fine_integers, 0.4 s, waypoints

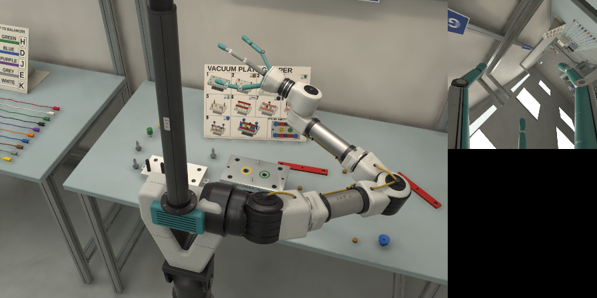R 556 24 475, 28 93 23, -93 32 -18, 175, tips 0 -96 200, 83 48 200, -83 48 200. Base. Camera -656 -328 1246, 70 22 -68, 28 -96 -2
55611,2421,47522,-9380,10374,9154,17490,0,-9625,19955,8324,4801,19960,-8330,4804,19958,0,0,0

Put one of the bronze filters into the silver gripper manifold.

43651,4040,39673,-16873,7203,7581,17490,0,-9617,19958,8318,4795,19963,-8319,4795,19963,3,-8,2
